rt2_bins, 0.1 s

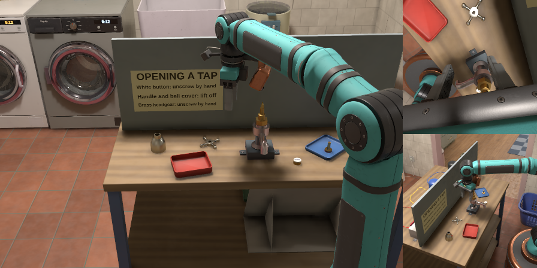R 643 5 1033, 0 1 -100, 76 -65 0, 58. Camera -413 582 1646, 78 -35 -52, -42 -91 -2

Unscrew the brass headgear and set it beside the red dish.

0 120 114 134 128 127 118 122
